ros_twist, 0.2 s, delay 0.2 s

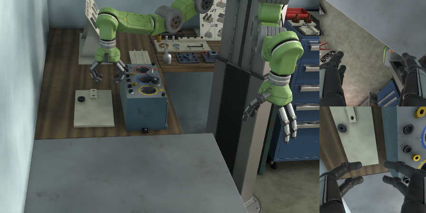R 495 -210 174, 0 0 -100, -73 68 0, 42, tips 18 -29 130, 18 30 131, -18 29 131, -18 -29 131. L 417 480 291, 0 0 -100, 0 -100 0, 126, tips 18 74 147, 18 -74 147, -18 -74 147, -18 74 147. Base. Camera 1465 1076 1017, -60 -61 -51, -74 67 6

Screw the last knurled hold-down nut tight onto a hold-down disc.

right_twist: {linear: {x: 0.035, y: -0.088, z: -0.037}, angular: {x: 0.01, y: 0.02, z: 0.71}}
right_gripper: {position: 0.042}
right_thumb: {thumb_x: 0.000, thumb_y: 0.000, thumb_z: 0.000}
right_index: {index_x: 0.000, index_y: 0.000, index_z: 0.000}
right_middle: {middle_x: 0.000, middle_y: 0.000, middle_z: 0.000}
right_ring: {ring_x: 0.000, ring_y: 0.000, ring_z: 0.000}
left_twist: {linear: {x: 0.000, y: 0.000, z: 0.000}, angular: {x: 0.00, y: 0.00, z: 0.00}}
left_gripper: {position: 0.126}
left_thumb: {thumb_x: 0.000, thumb_y: 0.000, thumb_z: 0.000}
left_index: {index_x: 0.000, index_y: 0.000, index_z: 0.000}
left_middle: {middle_x: 0.000, middle_y: 0.000, middle_z: 0.000}
left_ring: {ring_x: 0.000, ring_y: 0.000, ring_z: 0.000}
cmd_vel: {linear: {x: 0.000, y: 0.000}, angular: {z: 0.00}}
